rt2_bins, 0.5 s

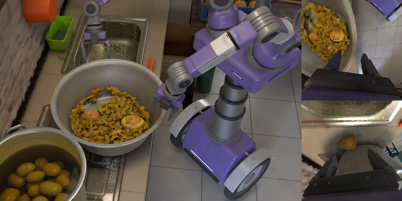R 552 -373 952, 28 46 -84, -83 55 3, 94. L 555 76 1028, 10 -21 -97, -43 87 -24, 60. Camera 1202 763 2184, -42 -50 -76, -78 63 2

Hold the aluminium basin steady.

0 142 136 108 131 122 138 0 128 127 128 128 128 128 92
